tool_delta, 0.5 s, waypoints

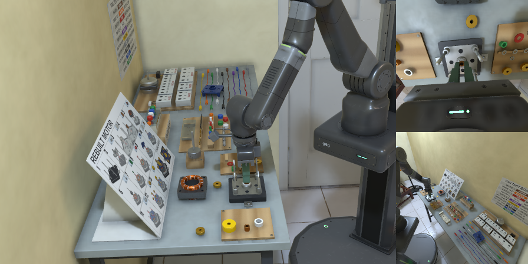R 76 774 1126, 0 100 0, 3 0 100, 10. Base. Camera 826, -4 47 88, 100 9 0

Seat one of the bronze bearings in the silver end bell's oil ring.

R499499509500500500501 B501500500
